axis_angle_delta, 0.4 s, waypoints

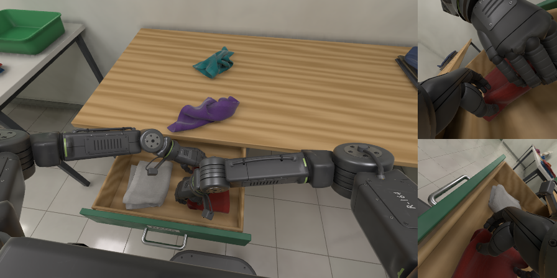R 308 91 723, -1 -17 -98, 6 98 -17, 34, tips 13 16 104, 18 63 105, 3 63 105, -10 63 102, -23 65 92. L 413 91 722, 1 -20 -98, -7 98 -20, 35, tips 13 -16 105, 18 -63 105, 4 -63 105, -10 -63 103, -24 -64 92. Base. Head 8 54. Camera 126 11 1320, 58 8 -81, 14 -99 0

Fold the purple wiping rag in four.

right position: 0.1 0.4 13.3; rotation: 0.28 -0.21 -0.94 4.3; gripper: 3.4; thumb: 0.0 0.0 0.0; index: 0.0 0.0 0.0; middle: 0.0 0.0 0.0; ring: 0.0 0.1 0.1; little: 0.0 0.0 0.0
left position: 0.1 1.8 10.1; gripper: 3.4; thumb: 0.0 0.0 0.0; index: 0.0 0.0 0.0; middle: 0.0 -0.1 -0.1; ring: 0.0 0.0 0.0; little: 0.0 0.0 0.0
base: 0.0 0.0 0.0
